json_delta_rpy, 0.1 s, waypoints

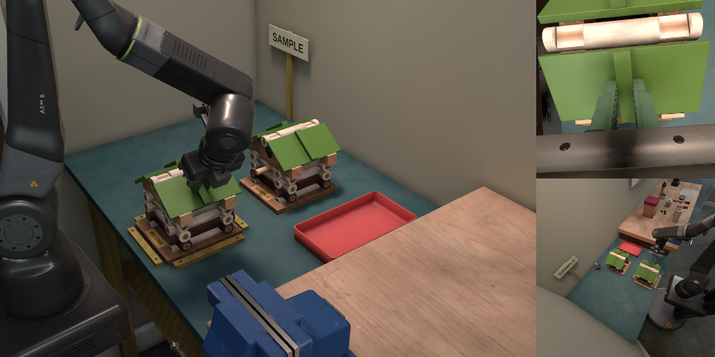R 381 -57 147, 3 57 -82, 100 -6 0, 15. Base. Camera -93 -884 743, 52 67 -52, 79 -62 -1

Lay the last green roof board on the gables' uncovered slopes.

{"arm": {"position": {"x": -0.4, "y": -0.2, "z": 0.3}, "rotation": {"roll": -0.4, "pitch": -0.1, "yaw": 0.4}, "grip": 0.33}, "base": {"forward": 0.0, "left": 0.1, "turn_left": 0.0}}
